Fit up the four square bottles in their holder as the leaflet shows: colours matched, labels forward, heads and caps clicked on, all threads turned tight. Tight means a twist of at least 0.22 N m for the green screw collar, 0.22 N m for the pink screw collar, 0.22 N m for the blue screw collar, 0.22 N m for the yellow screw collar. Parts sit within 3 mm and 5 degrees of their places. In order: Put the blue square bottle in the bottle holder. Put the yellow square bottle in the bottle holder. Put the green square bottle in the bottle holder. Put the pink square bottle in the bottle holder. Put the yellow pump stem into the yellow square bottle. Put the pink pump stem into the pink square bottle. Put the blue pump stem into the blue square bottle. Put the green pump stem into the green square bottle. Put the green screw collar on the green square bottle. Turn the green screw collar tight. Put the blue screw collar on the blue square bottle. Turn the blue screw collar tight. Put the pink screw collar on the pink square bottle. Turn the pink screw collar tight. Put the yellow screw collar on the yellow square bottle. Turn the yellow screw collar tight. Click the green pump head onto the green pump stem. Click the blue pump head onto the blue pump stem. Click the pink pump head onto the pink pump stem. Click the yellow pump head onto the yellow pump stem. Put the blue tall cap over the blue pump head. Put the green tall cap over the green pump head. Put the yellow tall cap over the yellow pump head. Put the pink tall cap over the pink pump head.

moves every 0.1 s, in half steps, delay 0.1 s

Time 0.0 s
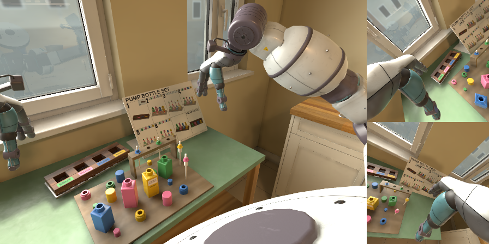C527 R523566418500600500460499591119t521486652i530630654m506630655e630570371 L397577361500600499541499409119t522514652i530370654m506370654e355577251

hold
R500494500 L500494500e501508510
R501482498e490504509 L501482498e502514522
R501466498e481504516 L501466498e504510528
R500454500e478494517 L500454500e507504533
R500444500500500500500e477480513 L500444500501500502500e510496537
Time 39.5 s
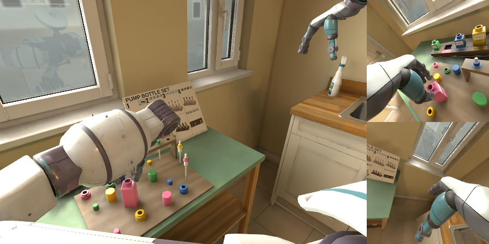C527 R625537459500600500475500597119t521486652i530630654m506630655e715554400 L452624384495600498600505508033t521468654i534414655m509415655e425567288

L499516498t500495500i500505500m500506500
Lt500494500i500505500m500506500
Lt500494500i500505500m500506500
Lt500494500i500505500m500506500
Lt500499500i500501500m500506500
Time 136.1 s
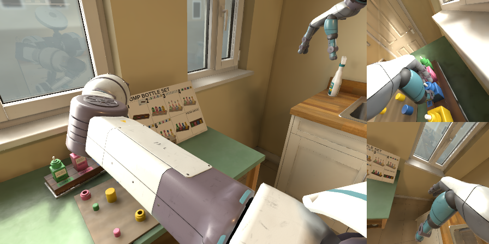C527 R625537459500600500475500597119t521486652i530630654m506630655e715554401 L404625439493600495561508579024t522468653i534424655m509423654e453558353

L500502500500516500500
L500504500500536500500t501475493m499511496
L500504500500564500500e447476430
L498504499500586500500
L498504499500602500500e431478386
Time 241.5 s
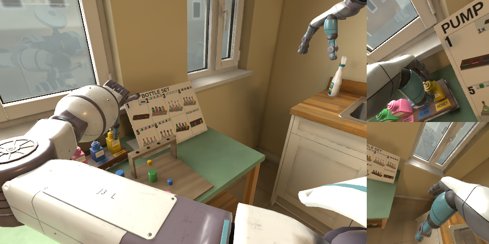C527 R625537459500600500475500597119t521486652i530630654m506630655e715553400 L417623454497600502583503445043t521474653i534410654m509410655e433564322

L501500504497394503500
L501500502495394504500e577500620
L502500501494398502500
L504500501494406502500
L504504499496428501500
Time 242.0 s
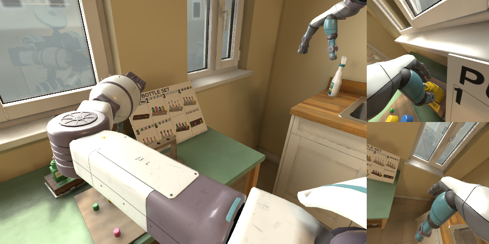C527 R625537459500600500475500597119t521486652i530630654m506630655e715553400 L416622455497600499594504534043t521474653i534410654m509410655e449564349

L502500499496454501500
L501502498496478501500
hold
hold
hold
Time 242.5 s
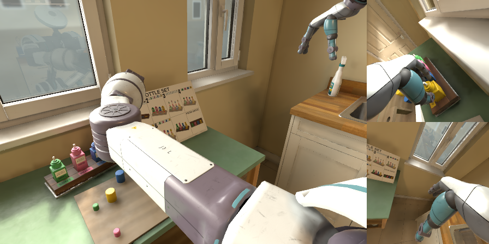C527 R625537459500600500475500597119t521486652i530630654m506630655e715553400 L417622454497600496575505566043t521474653i534410654m509410655e460566362

Lt500498500i500502500m500502500
L501500502500502500500t500495500i500505500m500505500
Lm500505500e499492496
L500498500500502500500t500496500i500505500m500505500
Lt500496500i500505500m500505500
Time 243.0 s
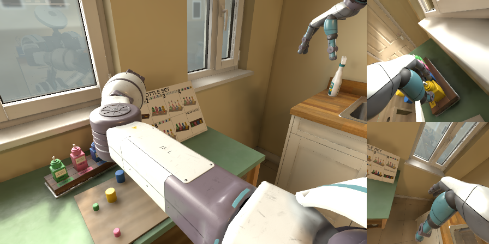C527 R625537459500600500475500597119t521486652i530630654m506630655e715553400 L417623454497600495576505565035t521470653i534414655m509414655e460566362

L500502500i500505500m500505500
Lt500496500i500505500m500505500
L500502500500502500500t500499500i499500500m500501500
L500500500500512500500t501487496i499505498m500506497
L500500500500528500500t502473492i498512496m499512495
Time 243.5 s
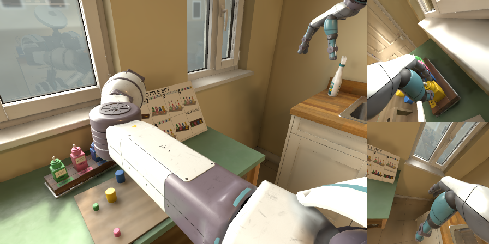C527 R625537459500600500475500597119t521486652i530630654m506630655e715553400 L417622454497600495576505564028t522468654i534419655m509420655e460565362

L498500499500554500500t503465487i498517494m499516492
L497498497500578500500t503467488m499516493e424486415
L499498496499592498500t503467488i498518495m499517493
L499498496501600498500e423488387
L497498497501602498500t502467488
